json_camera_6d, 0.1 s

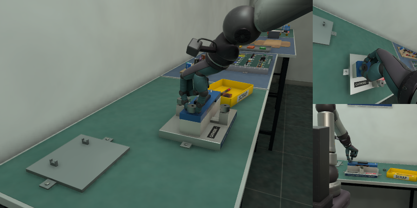R 93 7 665, -1 94 35, -56 -30 77, 8, tips 10 31 124, 19 63 126, 7 45 63, -10 43 56, -22 41 51. Camera 346, 0 -93 -36
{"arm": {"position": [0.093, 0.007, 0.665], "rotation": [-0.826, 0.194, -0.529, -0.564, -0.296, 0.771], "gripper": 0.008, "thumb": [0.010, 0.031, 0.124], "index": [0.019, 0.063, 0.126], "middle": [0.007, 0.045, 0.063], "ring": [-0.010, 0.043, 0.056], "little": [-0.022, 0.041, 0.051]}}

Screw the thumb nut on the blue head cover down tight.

{"arm": {"position": [0.094, 0.007, 0.665], "rotation": [-0.942, 0.121, -0.313, -0.335, -0.342, 0.878], "gripper": 0.000, "thumb": [0.024, 0.058, 0.113], "index": [0.020, 0.036, 0.114], "middle": [0.007, 0.045, 0.063], "ring": [-0.010, 0.043, 0.056], "little": [-0.021, 0.041, 0.052]}}
